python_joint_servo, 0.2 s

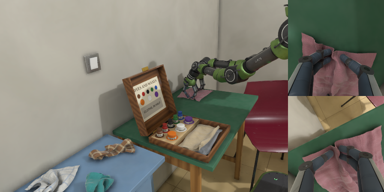R joints -4 47 46 -12 -56 -160, 789 -185 796, -3 0 -100, -98 21 3, 12, tips 0 -15 143, 12 15 145, -12 14 145. L joints -21 47 46 -24 -63 -139, 746 4 797, -3 -1 -100, 97 26 -3, 21, tips 0 18 145, 12 -20 147, -12 -20 147. Torso joints 525. Base. Camera -84 1207 1357, 70 -62 -34, -68 -72 -10
right.servo_j([-0.077, 0.826, 0.801, -0.216, -0.984, -2.794])
right.gripper.move(0.012)
right.move_thumb(0.000, -0.015, 0.143)
right.move_index(0.012, 0.015, 0.145)
right.move_middle(-0.012, 0.014, 0.145)
left.servo_j([-0.370, 0.828, 0.804, -0.422, -1.103, -2.420])
left.gripper.move(0.021)
left.move_thumb(0.000, 0.018, 0.145)
left.move_index(0.012, -0.020, 0.147)
left.move_middle(-0.012, -0.020, 0.147)
torso.move(0.525)
base.move(0.000, 0.000, 0.000)

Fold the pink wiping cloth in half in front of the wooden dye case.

right.servo_j([-0.077, 0.829, 0.794, -0.216, -0.983, -2.794])
right.gripper.move(0.001)
right.move_thumb(0.000, -0.007, 0.141)
right.move_index(0.012, 0.009, 0.143)
right.move_middle(-0.012, 0.009, 0.143)
left.servo_j([-0.368, 0.833, 0.787, -0.422, -1.092, -2.417])
left.gripper.move(0.011)
left.move_thumb(0.000, 0.011, 0.142)
left.move_index(0.012, -0.011, 0.144)
left.move_middle(-0.012, -0.012, 0.144)
